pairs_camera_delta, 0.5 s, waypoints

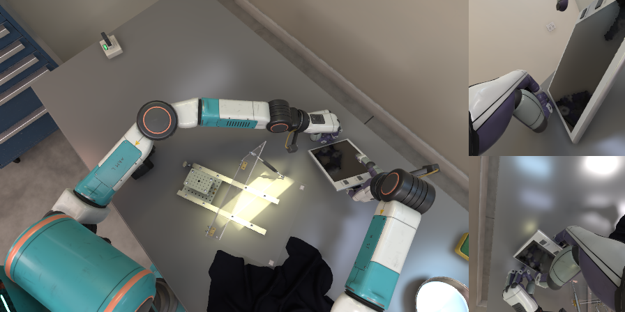R 325 30 793, -19 -59 78, 19 76 62, 50, tips 15 15 122, 21 80 123, 4 81 123, -13 81 119, -27 82 106. L 300 -50 940, 45 40 80, -89 30 35, 0, tips 22 -44 80, 19 -40 115, 6 -36 87, -9 -31 78, -20 -32 71. Camera 886, -8 -36 -93

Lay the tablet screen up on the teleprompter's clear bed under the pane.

R: position x=+0 y=-1 z=+1 rotation rx=+0.0 ry=+0.0 rz=+0.2 grip=-5 thumb thumb_x=+0 thumb_y=+4 thumb_z=+0 index index_x=+0 index_y=-1 index_z=+0 middle middle_x=+0 middle_y=+0 middle_z=+0 ring ring_x=+0 ring_y=-1 ring_z=+0 little little_x=-1 little_y=+7 little_z=-2 | L: position x=-1 y=+2 z=+6 rotation rx=+0.1 ry=+0.0 rz=+0.1 thumb thumb_x=+0 thumb_y=+0 thumb_z=+0 index index_x=-1 index_y=-1 index_z=+1 middle middle_x=+1 middle_y=+0 middle_z=+0 ring ring_x=+0 ring_y=+0 ring_z=+0 little little_x=+0 little_y=+0 little_z=+1
